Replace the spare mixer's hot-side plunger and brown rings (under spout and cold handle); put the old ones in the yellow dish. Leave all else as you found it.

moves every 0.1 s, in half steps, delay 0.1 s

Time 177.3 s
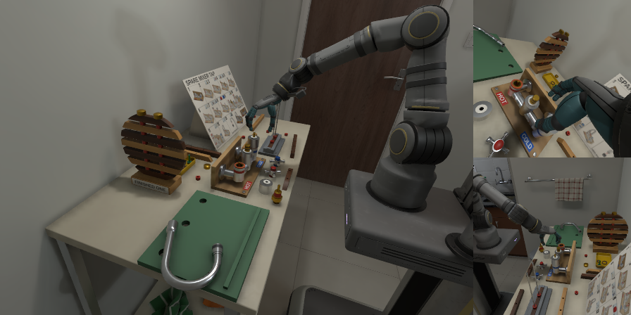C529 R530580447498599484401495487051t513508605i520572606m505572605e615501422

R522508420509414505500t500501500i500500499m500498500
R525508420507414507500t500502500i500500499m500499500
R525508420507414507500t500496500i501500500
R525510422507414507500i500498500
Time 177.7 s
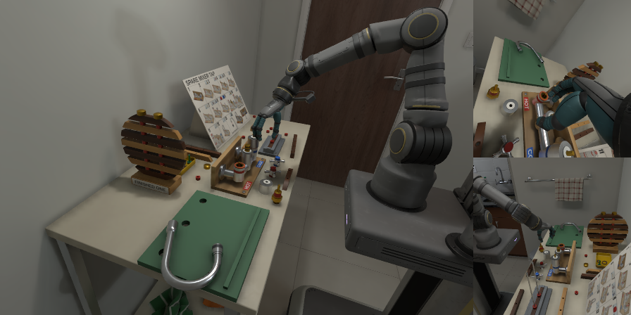C529 R534581434501599489419494441045t513512604i520571605m505568605e615502424

R522510425509414505500
R520512434509414505500
R517514443509414505500
R515518451507416504500
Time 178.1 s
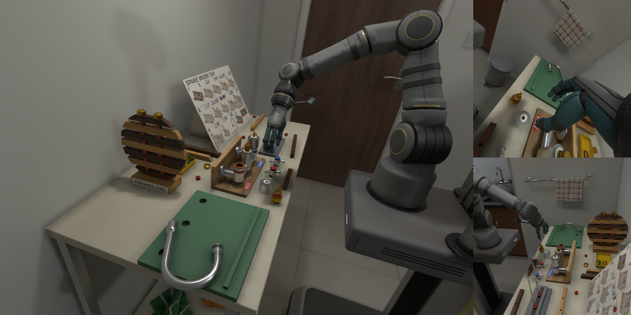C529 R537583423502600494451496413046t513510604i520569605m505568605e613503427

R515524454507418504500
R515544451507434504500
R516572444
R516594450501482501500
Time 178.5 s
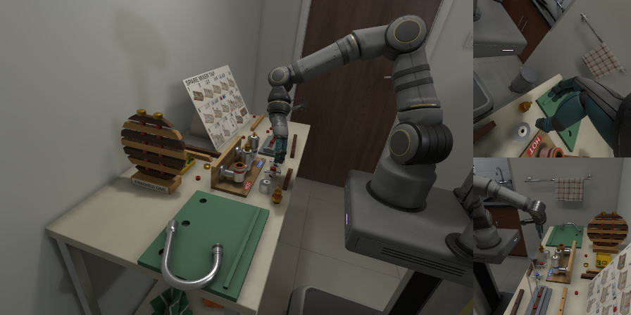C529 R540588414500600500499500400046t513510604i520569605m505568605e606508432

R513600463
R508582480
R502554491
hold
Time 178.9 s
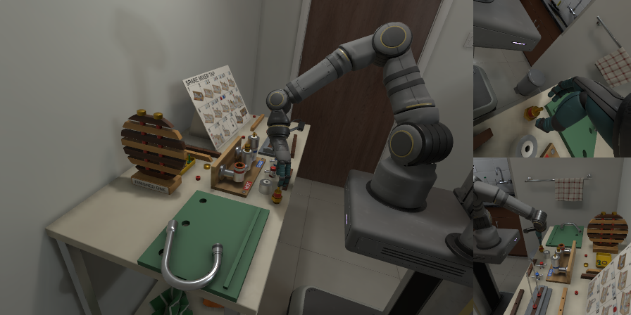C529 R542603408500600500503500400046t513510604i520569605m505568605e602512436

R500510500
hold
hold
hold
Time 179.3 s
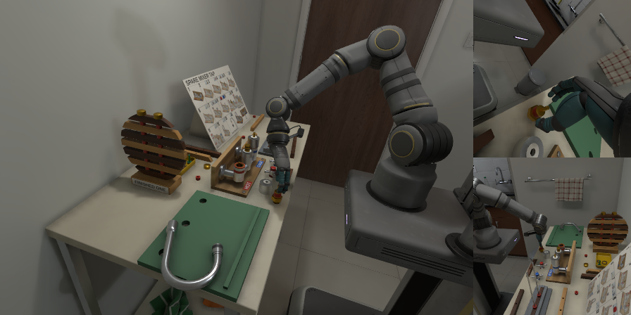C529 R542606408500600500503500400046t513510604i520569605m505568605e601513437

R497518500t500503500i500497500m500497500
R496536499i500498500m500499500
R496550499t500512499i500494500m500495499
R497552500t500503500i500497500m500497500
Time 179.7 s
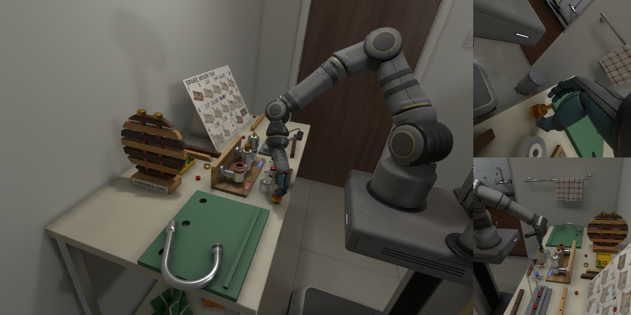C529 R542609408500600500503500400042t513512604i520567605m505567605e600514438

R500542500t500509499i500495500m500495499
R501532501t500498500i500499500m500499500
R500518500
Rt500496501m500501501
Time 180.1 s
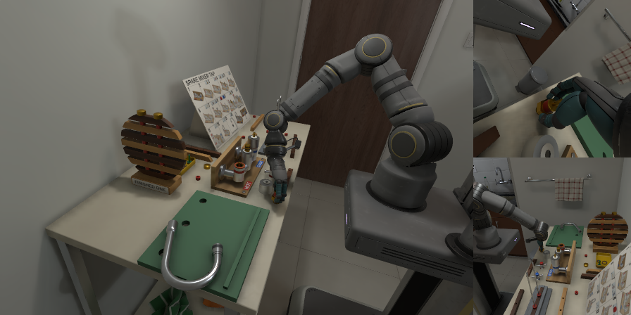C529 R542616408500600500503500400032t513518604i520562605m505563604e597518440

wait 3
Rt500504500i500498501m500497500
Rt500506500i500496501m500495500
Rt500506500i500495500m500495500
Rt500505500i500494500m500495500
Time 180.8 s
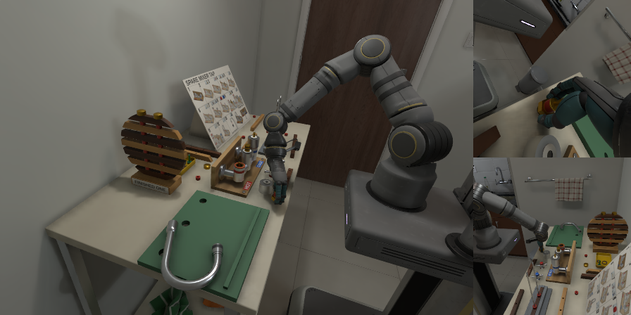C529 R542617408500600500503500400029t513519605i520560606m505560605e597519441

Rt500500499i500493500m500495500
Rt500506499i500497499m500497499
Rt501517495i499493497m500494497
Rt503528490i498490496m499490495
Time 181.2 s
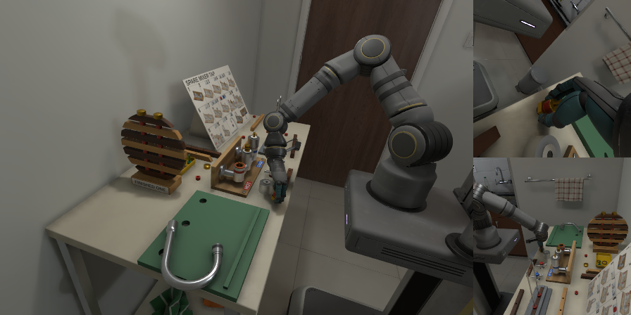C529 R542616408500600500503500400026t513518605i520556606m505557606e597519441

R500494500t503528490i498488496m499489495
R499466501i498487496m499488495
R497432503
R489400509
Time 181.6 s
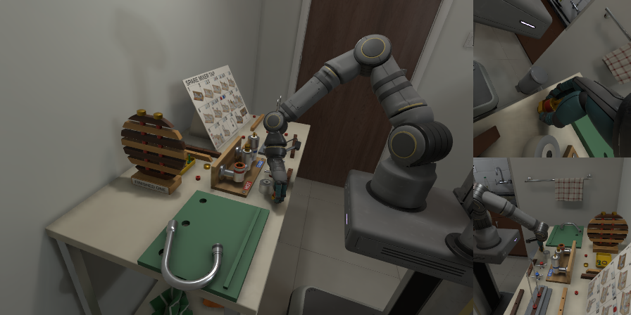C529 R542614408500600500503500400023t513522604i519557605m505557605e598517439

R478382515501496499500
R459384527501482499500
R438396538500466500500
R416420553500450500500
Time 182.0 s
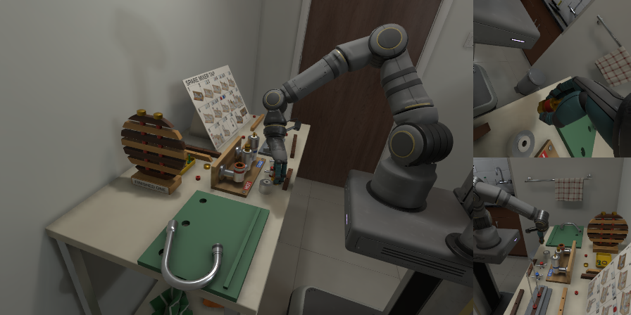C529 R539598410500600501506501400023t513522604i519557605m505557605e601512435

R401442564500442500500
R393462570500438500500
R395480567500442500500
R420508552501456499500
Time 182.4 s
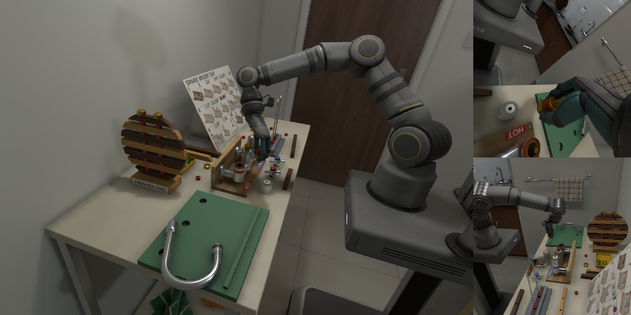C529 R524586419499600500535500406022t513522604i519557605m504557605e587521437

R448532533501474499500
R475534518
hold
R497508503501498501500
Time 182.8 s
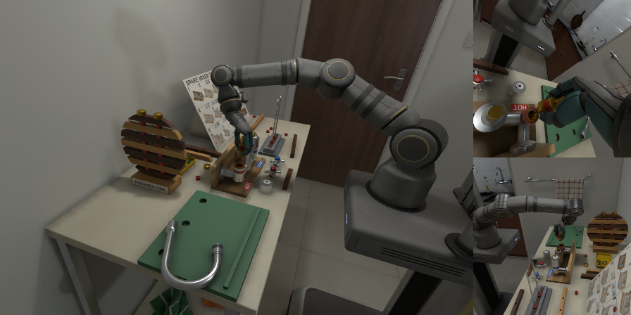C529 R513589426500600500553500415022t513522604i519557605m504557605e573536434

hold
hold
hold
R499508499
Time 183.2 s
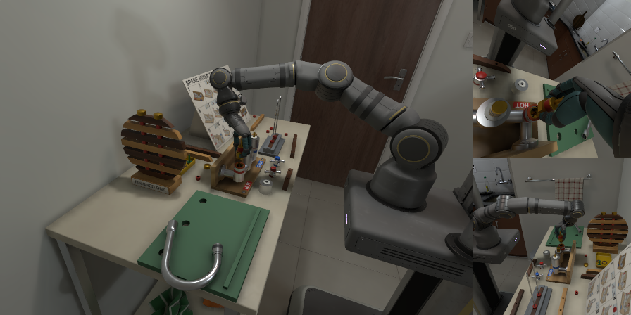C529 R512590426500600500554500416022t513522604i519557605m504557605e573536434

R499516499
R499518499
R500514500
R500510500
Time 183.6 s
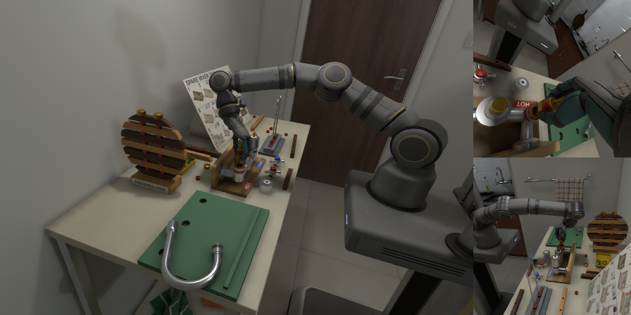C529 R512593426500600500553500416022t513522604i519557605m504557605e572537434

R500510500t501525490i499486496
R499510501
R501508501
R501506501
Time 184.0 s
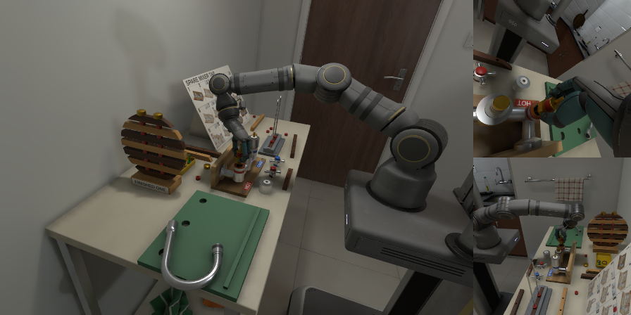C529 R512594426500600500553500415022t511523604i521557605m504557605e572537434

hold
Rt505525491
hold
R500498500
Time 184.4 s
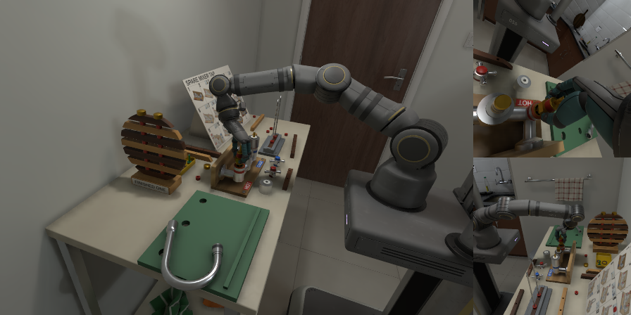C529 R512595426500600500553500415022t510523604i521557605m504557605e572537434

hold
R500500500
R503504500t506525491
R503508500
R504510501
